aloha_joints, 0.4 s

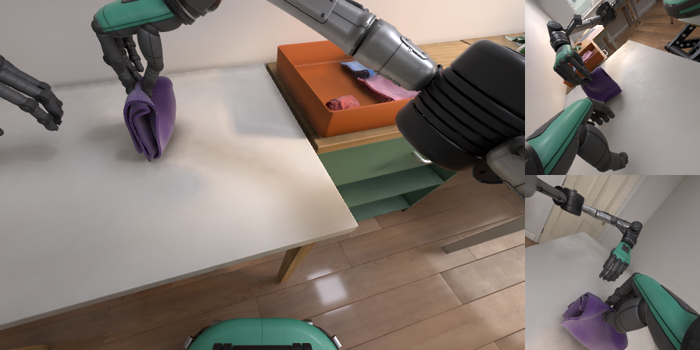R joints 110 3 -70 64 118 -62 -43, 551 211 924, -6 36 -93, -14 92 36, 5, tips 16 32 126, 22 53 126, 2 51 127, -13 47 122, -28 49 109. L joints -29 96 66 91 129 -90 -65, 493 394 889, 0 -1 -100, -23 97 -1, 66, tips 15 -6 124, 21 -88 125, 4 -88 125, -12 -88 121, -27 -88 110. Torso joints 81. Base. Head 0 32. Camera 245 0 1087, 59 0 -80, 0 -100 0
[-0.510, 1.673, 1.149, 1.595, 2.248, -1.572, -1.133, 0.69, 0.015, -0.006, 0.124, 0.021, -0.088, 0.125, 0.004, -0.088, 0.125, -0.012, -0.088, 0.121, -0.027, -0.088, 0.110, 1.927, 0.049, -1.222, 1.115, 2.056, -1.086, -0.752, 0.05, 0.016, 0.032, 0.126, 0.022, 0.053, 0.126, 0.002, 0.051, 0.127, -0.013, 0.047, 0.122, -0.028, 0.049, 0.109, 0.081, 0.000, 0.000, 0.000, -0.001, 0.559]

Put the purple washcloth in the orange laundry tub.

[-0.500, 1.655, 1.153, 1.603, 2.239, -1.569, -1.109, 0.69, 0.015, -0.007, 0.124, 0.021, -0.088, 0.125, 0.004, -0.087, 0.125, -0.012, -0.088, 0.121, -0.028, -0.089, 0.110, 1.977, 0.097, -1.246, 1.147, 2.059, -1.059, -0.683, 0.00, 0.020, 0.073, 0.106, 0.019, 0.029, 0.115, 0.005, 0.037, 0.120, -0.013, 0.046, 0.121, -0.028, 0.050, 0.109, 0.082, 0.000, 0.000, 0.000, -0.001, 0.559]
